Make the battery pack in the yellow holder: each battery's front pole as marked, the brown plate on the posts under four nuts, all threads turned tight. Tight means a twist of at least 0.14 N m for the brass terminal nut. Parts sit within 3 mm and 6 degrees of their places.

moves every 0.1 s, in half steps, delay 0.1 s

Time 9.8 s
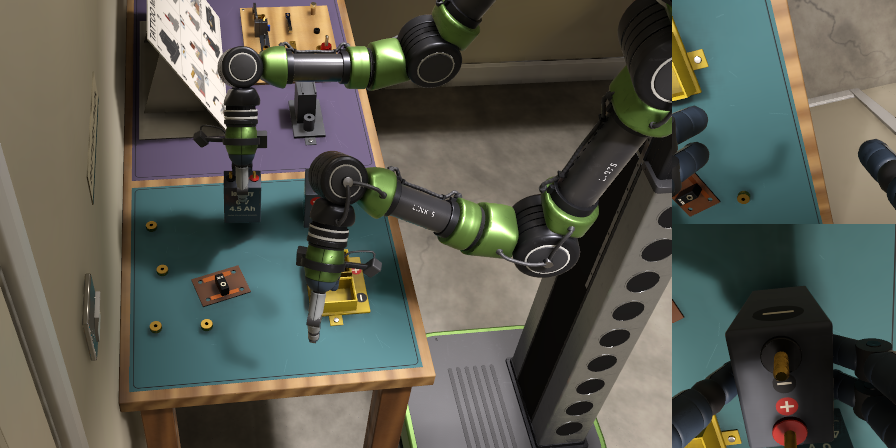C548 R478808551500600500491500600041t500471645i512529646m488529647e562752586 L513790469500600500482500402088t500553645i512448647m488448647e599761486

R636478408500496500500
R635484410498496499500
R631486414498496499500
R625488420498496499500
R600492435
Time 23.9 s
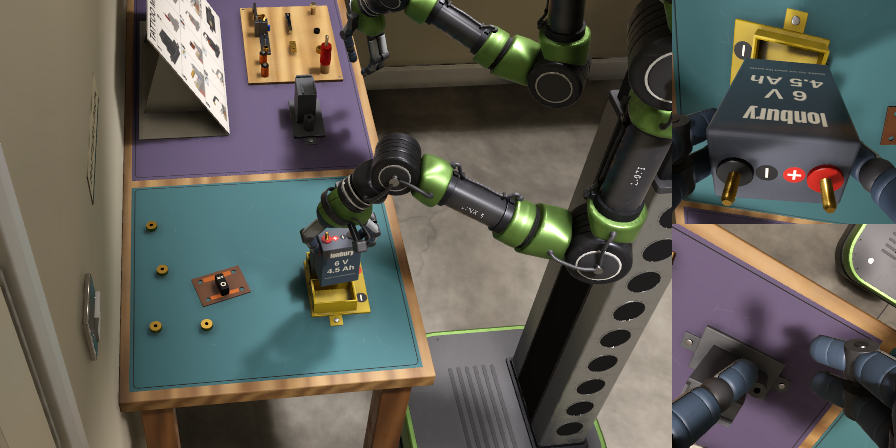C548 R532795633500600499568500427030t500476646i512523647m488523646e621761588 L520800507497598519402501480064t500539645i512459646m488459646e623763486

hold
L503504499
hold
hold
hold
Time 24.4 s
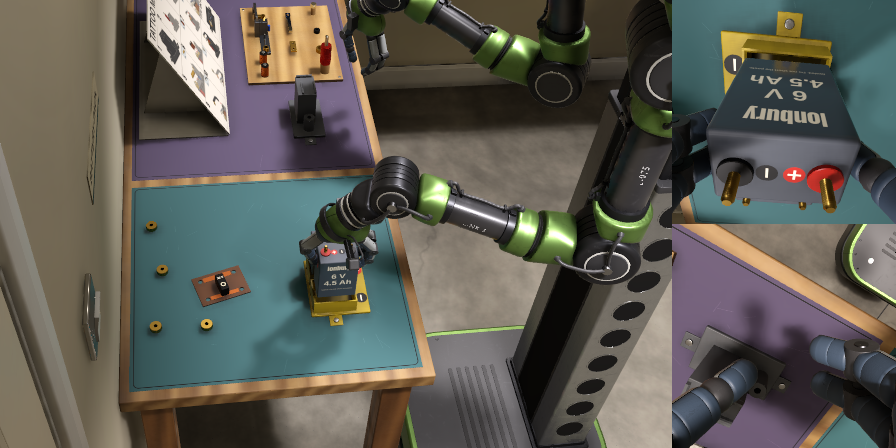C548 R532796633500600499568500427030t500476646i512523647m488523646e621761588 L520805507497598521401500486064t500539645i512459646m488459646e624763486

L501498503
L500502504499502497500
L500508504
L501514503
L502518501
L503524499
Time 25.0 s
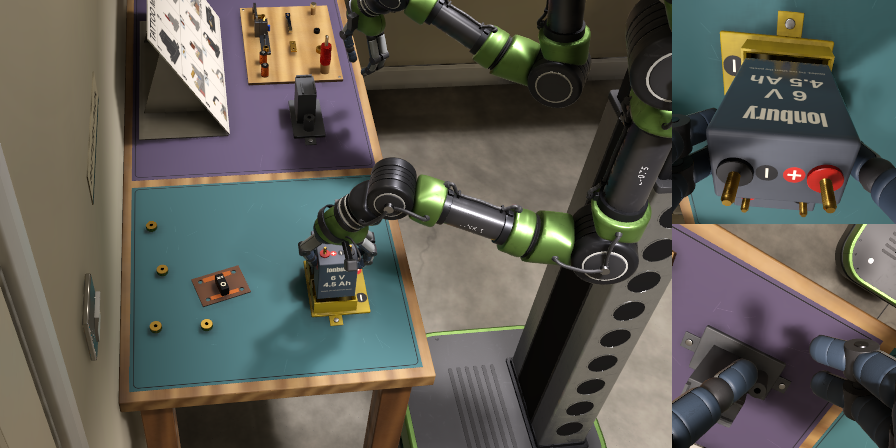C548 R532796633500600499568500427030t500476646i512523647m488523646e621761588 L520807508499598520401501486064t500539645i512459646m488459646e623763486

L503528499
L503532499
L503528499
L503524499
L503514499
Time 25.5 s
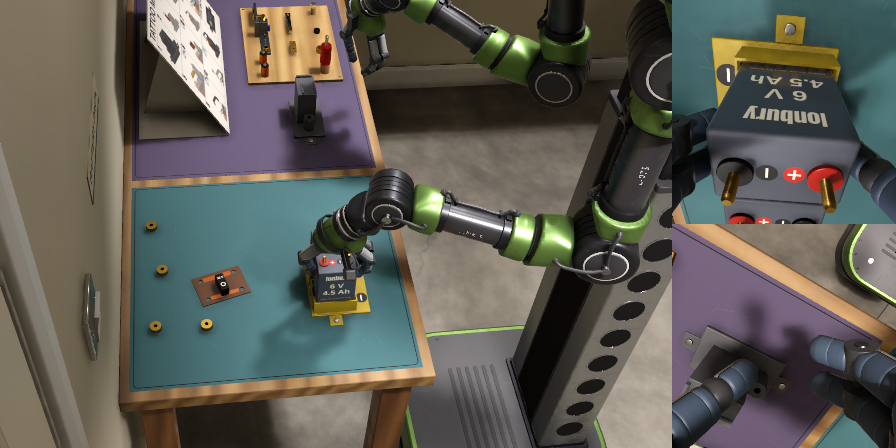C548 R532796633500600499568500427030t500476646i512523647m488523646e621761588 L520814508499598520401501486064t500539645i512459646m488459646e623763486

L503508499
hold
hold
hold
L503502499t500480496i500518497m500518497
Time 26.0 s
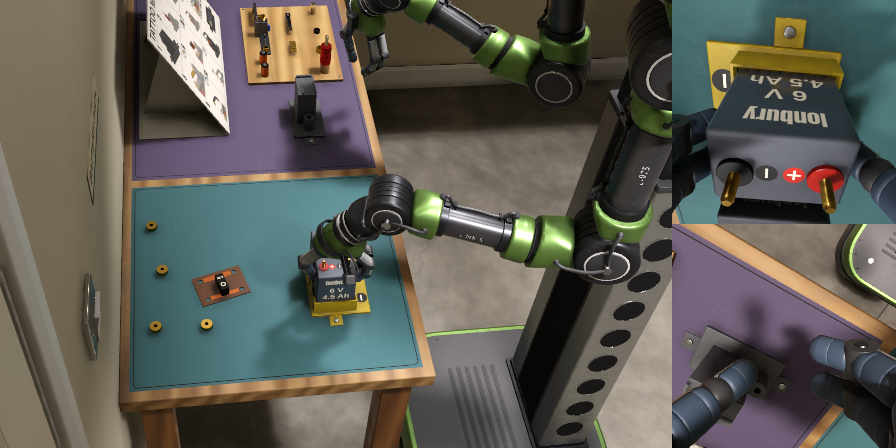C548 R532796633500600499568500427030t500476646i512523647m488523646e621761588 L520815508498598520401501486064t500539645i512458646m488459646e624763486

Lt500493500i500506500m500506500
Lt500501500i500499500m500499500
Lt500502500i500498500m500498500
Lt500503500i500497500m500497500
Lt500504500i500497500m500497500
Lt500508500i500495500m500495500
Li500497500m500497500
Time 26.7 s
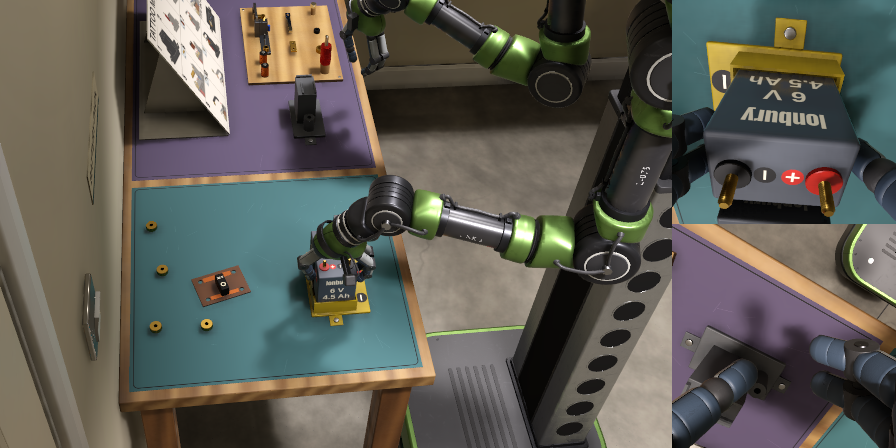C548 R532796633500600499568500427030t500476646i512523647m488523646e621761588 L520816508498598520401501486071t500543645i512455647m488455647e624763486

Lt500504500i500499500
hold
L502496501
L502486501
L502472501
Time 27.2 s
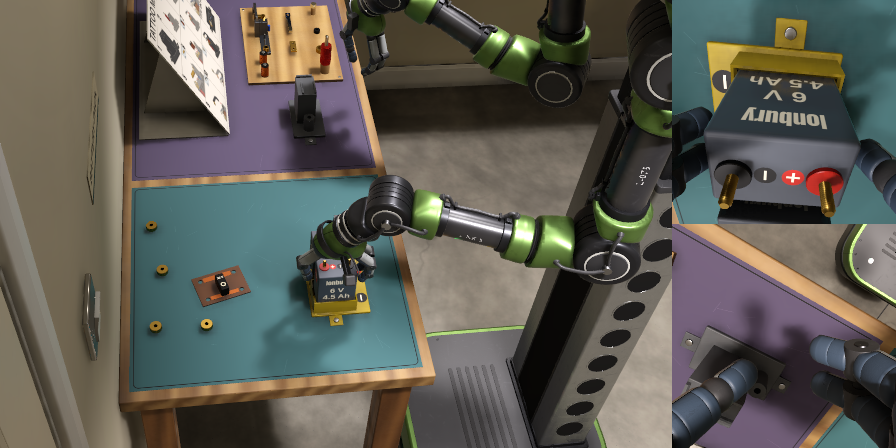C548 R532796633500600499568500427030t500476646i512523647m488523646e621761588 L520816508499598520401501486080t500549645i512452647m488452647e624763486

L500442500500496500500
L495414501499494502500
L471394502499490502500
L443398506500486500500t500495500i500504500m500504500
L409444510500482500500t500487500i500512500m500512500
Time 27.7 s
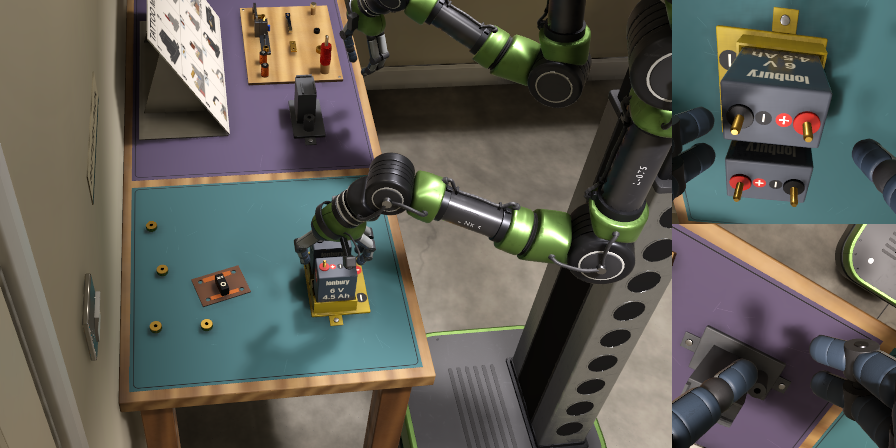C548 R532795633500600499568500427030t500476646i512523647m488523646e621761588 L516800508497598520402501482079t500548645i512453647m488453647e618763486

L382498512500482500500t500487500i500512500m500512500
L366542515500482500500t500488500i500512500m500512500
L359562516499482502500t500488500i500512500m500512500
L359570516499482502500t500488500i500512500m500512500
L361572517501482503500t500496500i500504500m500504500
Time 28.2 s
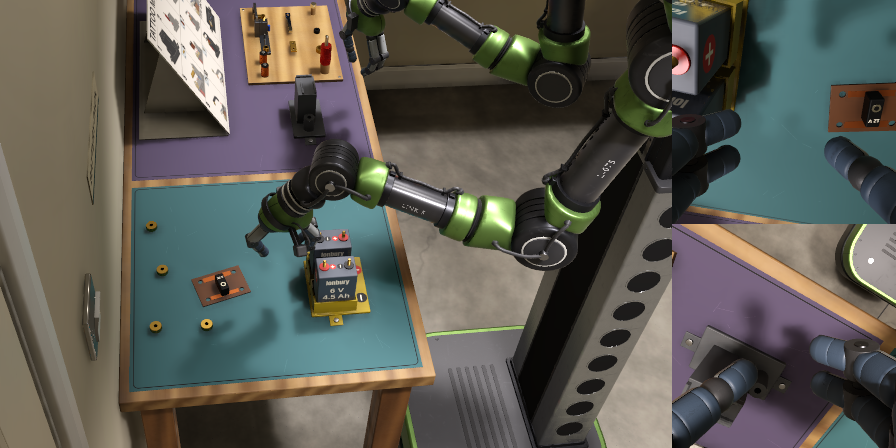C548 R531796633500600499568500427030t500476646i512523647m488523646e621761588 L493804511495598519404501471044t500531645i512469647m488469647e600761490

L371578515501482503500t500493499i500506499m500506499
L387582511501482503500t500497500i500503500m500503500
L422576508501486503500t500494499i500505499m500505499
L454564503501490503500t500486495i500512497m500512497
L481542501t500499500i500501500m500501500
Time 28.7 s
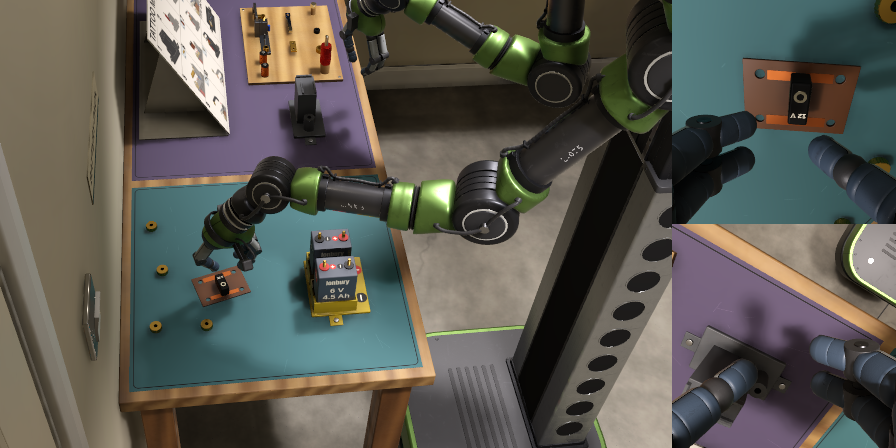C548 R531796633500600499568500427030t500476646i512523647m488523646e621761588 L470820513493598519408501460028t500522644i512477646m488477646e576752494

Lt500493498i500506499m500506499
Lt500507503i500496502m500496502
hold
L503500499
hold
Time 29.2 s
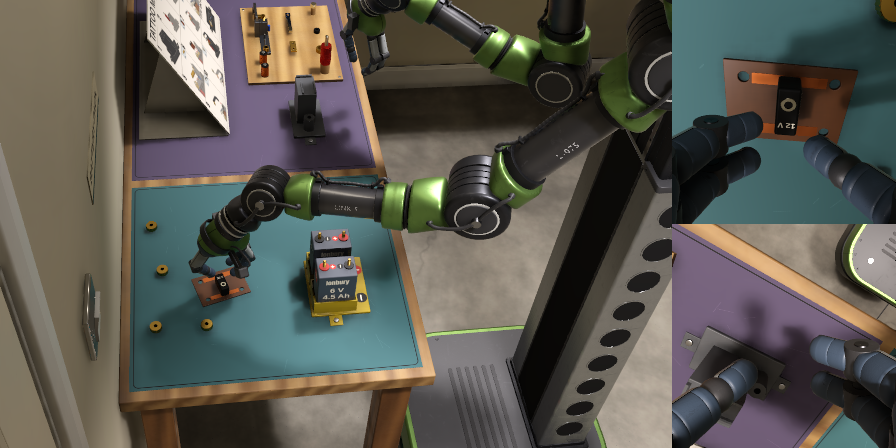C548 R532796633500600499568500427030t500476646i512523647m488523646e622761588 L469824513492598519409500459025t500521645i512479646m488479646e572750495

L503500499
L501510498
L502522497499500502500
L500534496
L502544497
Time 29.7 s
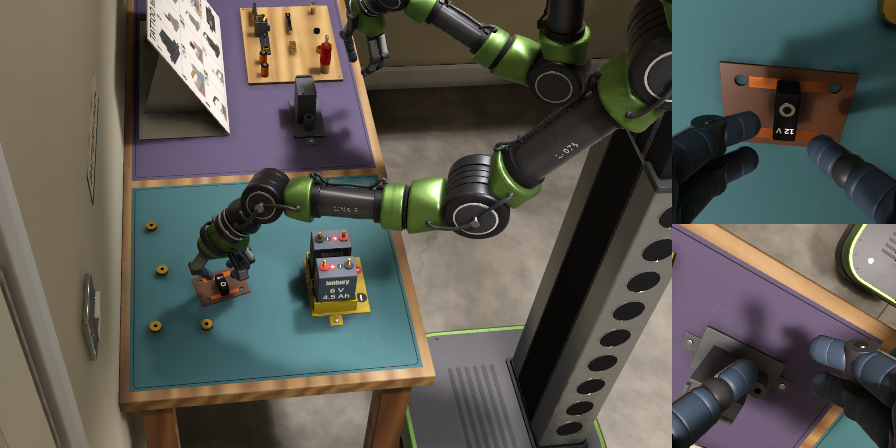C548 R532796633500600499568500427030t500476646i512523647m488523646e621761588 L468826513491598519409500459027t500523645i512478647m488478647e572749495

L501540498
L501532498
hold
hold
L503502499
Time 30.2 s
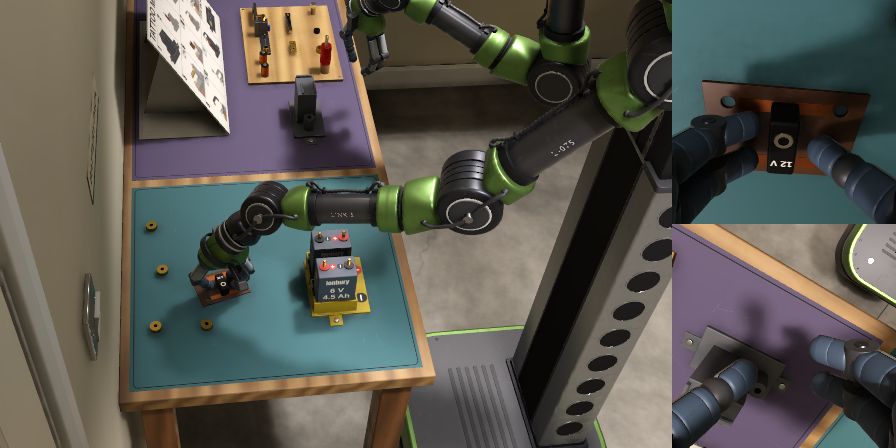C548 R532796633500600499568500427030t500476646i512523647m488523646e621761588 L468832513491598519409500459028t500523645i512478647m488478647e569748495

Lt500496500i500504500m500504500
Lt500495500i500505500m500505500
Lm500505500
Lt500495500i500505500m500505500
Lt500495500i500504500m500505500
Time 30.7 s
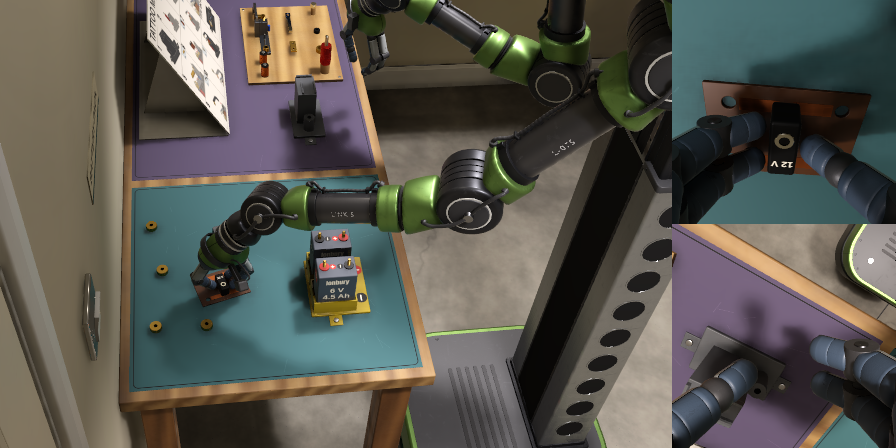C548 R532796633500600499568500427030t500476646i512523647m488523646e621761588 L468832513491598519409500459019t500518645i512482646m488483647e569748495

Lt500495500i500504500m500505500
Lt500498500i500504500m500501499
Lt500499500i500499500m500502499
Lt500492496i500505498m500508497
Lt500485493i500510496m500514495
Lt500480490i500515494m500517493
Lm500517493
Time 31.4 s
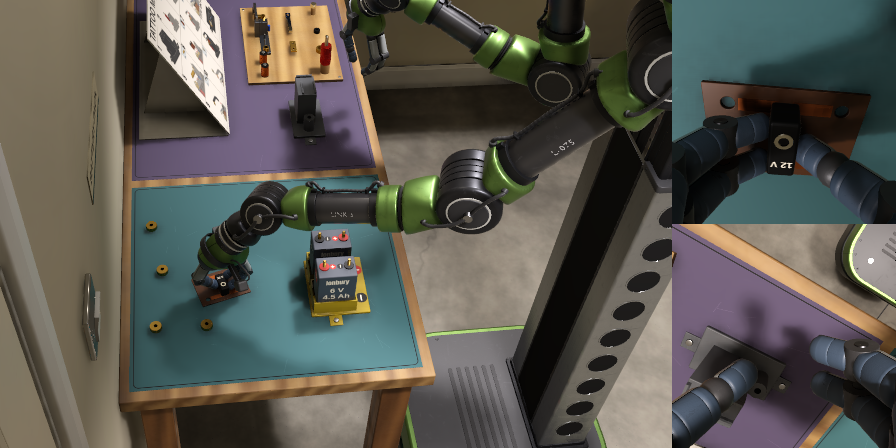C548 R532796633500600499568500427030t500476646i512523647m488523646e621761588 L468833513491598519409500459011t500513645i512485646m488485647e569748495

Li500514495
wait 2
R503494499 L503494499
R503480499e497482501 L503482499e498480499
R503462499e497464501 L503464499e497462501
R503448499e497450501 L501446498e497446501
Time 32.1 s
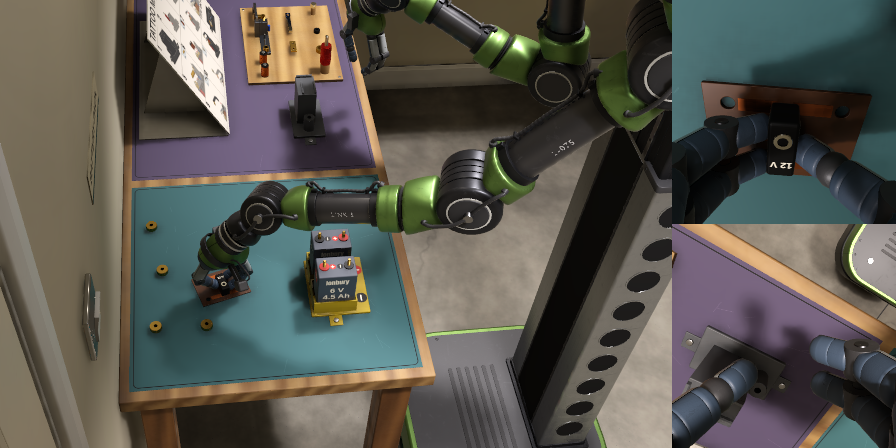C548 R532795633500600499568500427030t500476646i512523647m488523646e621761588 L468832513491598519409500459010t500513644i512485646m488486646e569747495

R503444499e497444501 L503442499e497442501
R503450499e497448501 L503448499e496446500
R503466499e497464501 L503464499e496460500
hold
hold
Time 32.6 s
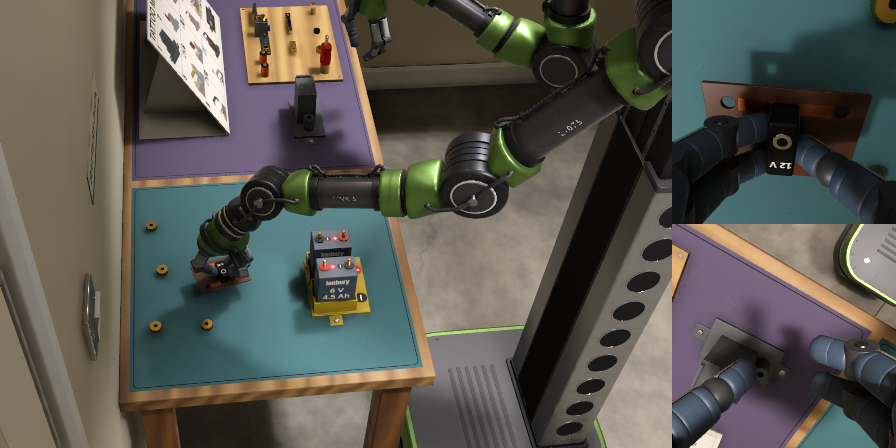C548 R532785633500600499568500427030t500476646i512523647m488523646e621751588 L468823513491598519409500459010t500513644i512485646m488486646e569738495

hold
hold
L510480499498488499500
L523460500498474499500
L555434504498452496500
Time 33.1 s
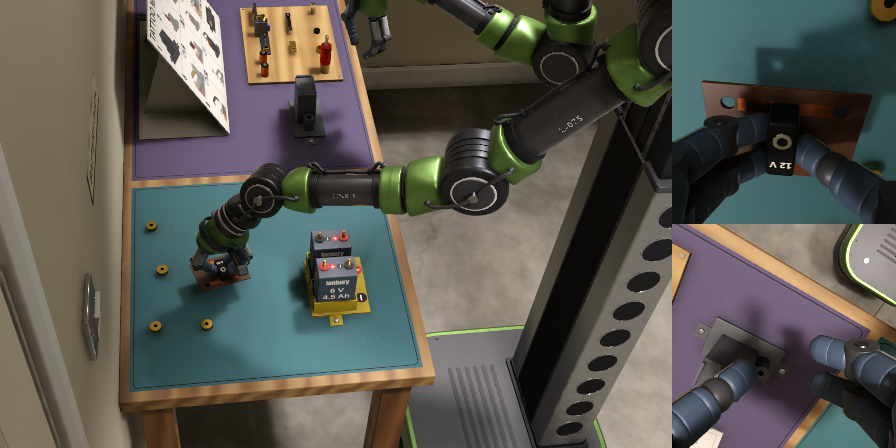C548 R532785633500600499568500427030t500476646i512523647m488523646e622750588 L469821513491598518410500456010t500513644i512485646m488486646e571738496

L591416506496430495500
L624408509496412495500
L645406510497402498500
L658412511497398501500
L663420509497396501500
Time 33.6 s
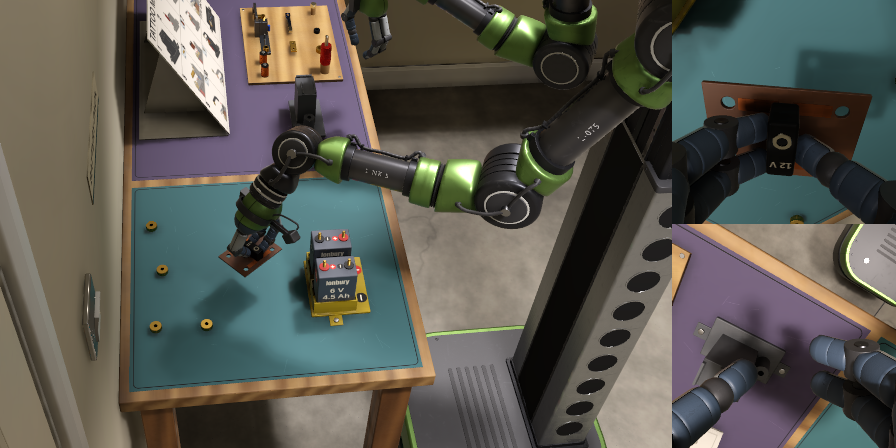C548 R532785633500600499568500427030t500476646i512523647m488523646e622750588 L485807514487598511437500422010t500513644i512485646m488486646e586745496

L665436510499396502500
L659456509500402504500t500483492
L623488507501420505500
L581516503501442505500
L543522502501466503500
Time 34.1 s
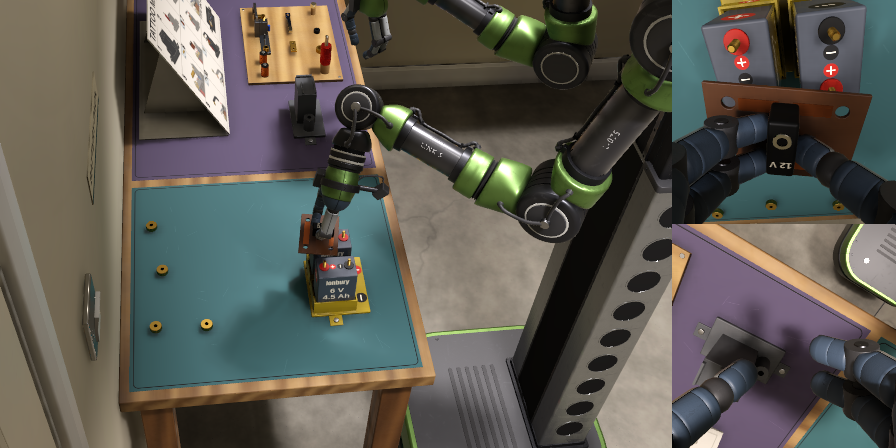C548 R532785633500600499568500427030t500476646i512523647m488523646e621750588 L515795516479598500499500400010t500513644i512485646m488486646e603750495

L519516499
hold
hold
hold
hold
